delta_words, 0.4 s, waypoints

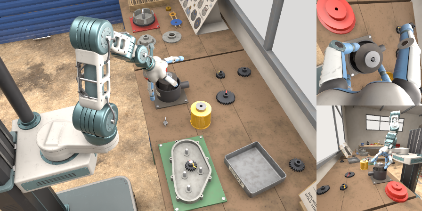R -30 919 988, 40 84 36, 66 0 -75, 76, tips 0 -47 157, 107 0 151, 0 48 157, -107 0 151. Camera 1024, -6 74 67, 100 7 0

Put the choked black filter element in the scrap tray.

R up 81 close 15t500517496i492500505m500472492r508500505
